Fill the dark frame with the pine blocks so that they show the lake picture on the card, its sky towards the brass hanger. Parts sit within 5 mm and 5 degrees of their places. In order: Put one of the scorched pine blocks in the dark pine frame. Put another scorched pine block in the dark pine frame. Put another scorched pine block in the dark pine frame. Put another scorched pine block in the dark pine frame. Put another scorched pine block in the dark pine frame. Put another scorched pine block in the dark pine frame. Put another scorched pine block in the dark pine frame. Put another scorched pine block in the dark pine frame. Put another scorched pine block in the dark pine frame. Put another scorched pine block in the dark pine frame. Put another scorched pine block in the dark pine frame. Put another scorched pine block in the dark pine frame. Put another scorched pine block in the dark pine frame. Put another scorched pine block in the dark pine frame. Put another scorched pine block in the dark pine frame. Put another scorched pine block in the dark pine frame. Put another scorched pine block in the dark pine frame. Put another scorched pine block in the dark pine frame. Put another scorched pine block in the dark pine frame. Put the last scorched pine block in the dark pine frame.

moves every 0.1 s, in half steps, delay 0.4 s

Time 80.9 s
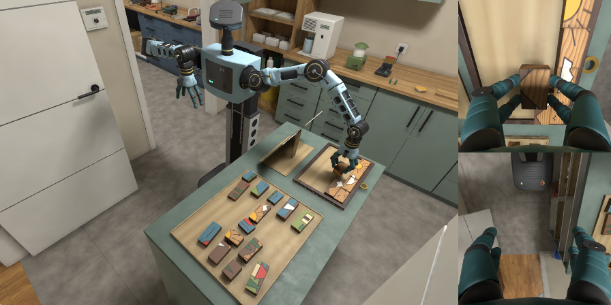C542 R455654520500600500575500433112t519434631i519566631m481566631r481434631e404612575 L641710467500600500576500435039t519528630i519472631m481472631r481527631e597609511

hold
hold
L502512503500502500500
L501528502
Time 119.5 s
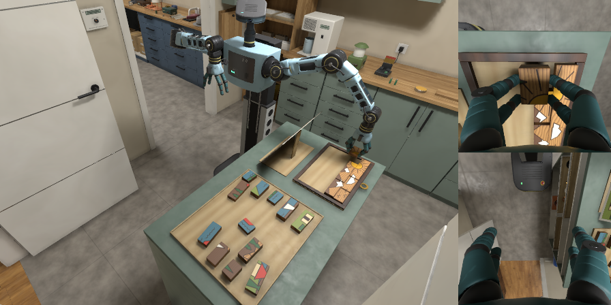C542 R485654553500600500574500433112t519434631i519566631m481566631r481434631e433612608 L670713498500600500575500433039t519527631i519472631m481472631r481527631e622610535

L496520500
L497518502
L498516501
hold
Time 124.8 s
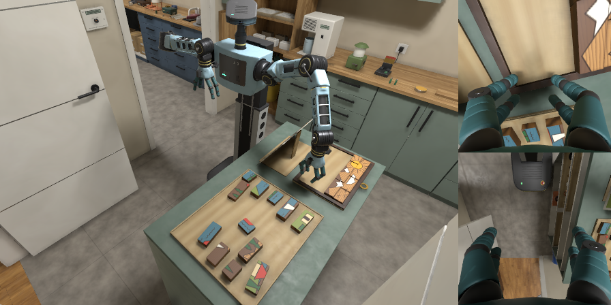C542 R473654540500600500576500435112t519434631i519566631m481566631r481434631e421612595 L600713453500600500553500416049t519532631i519467631m481467631r481532631e590605509

B553491510
B556490511
B558490512
B561489513
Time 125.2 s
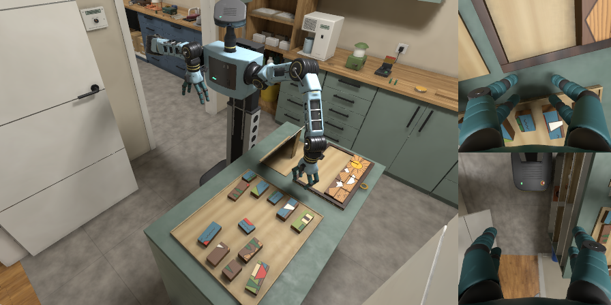C542 R460654527500600500578500437112t519434631i519566631m481566631r481434631e407612581 L589713443500600500556500417049t519532631i519467631m481467631r481532631e579605499

B562489513
B564489513
B565489513
B566489513
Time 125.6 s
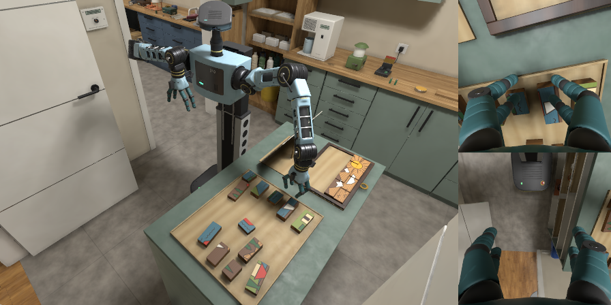C542 R445654510500600500580500440112t519434631i519566631m481566631r481434631e390612563 L577714430500600500558500419049t519532631i519467631m481467631r481532631e565605486

B566489513
B566488513
B566488514
B566489514
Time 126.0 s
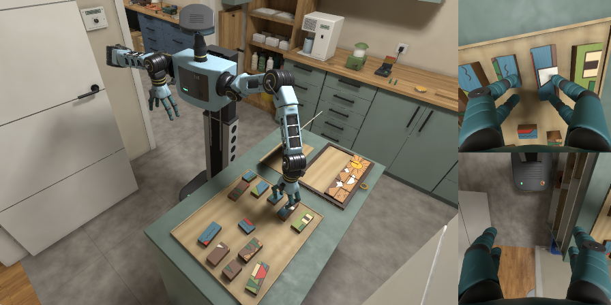C542 R428654490500600500582500443112t519434631i519566631m481566631r481434631e372612541 L563714415500600500561500421049t519532631i519467631m481467631r481532631e549605471

B565489513
B564489512
B563489513
B562489513
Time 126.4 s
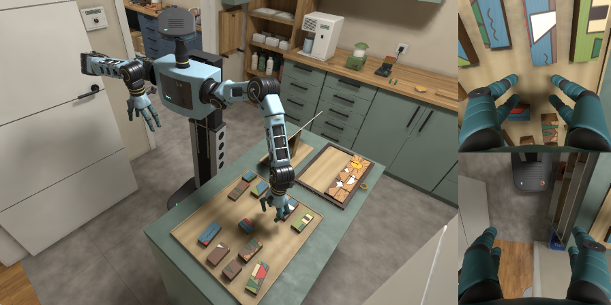C542 R412654469500600500584500446112t519434631i519566631m481566631r481434631e354612518 L549713399500600500564500423049t519532631i519467631m481467631r481532631e534605454

B559489512
B557490511
B555491511
B552491511
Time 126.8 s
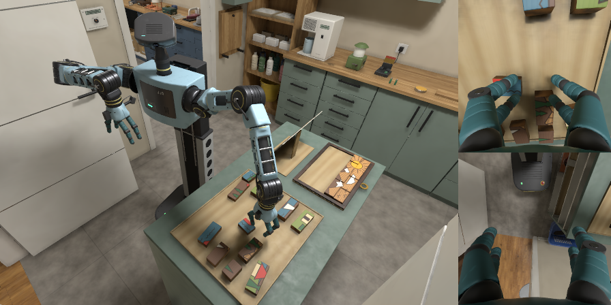C542 R397654447500600500586500449112t519434631i519566631m481566631r481434631e337612494 L537714383500600500567500426049t519532631i519467631m481467631r481532631e519605437

B549491510
B546492509
B543493509
B539493508
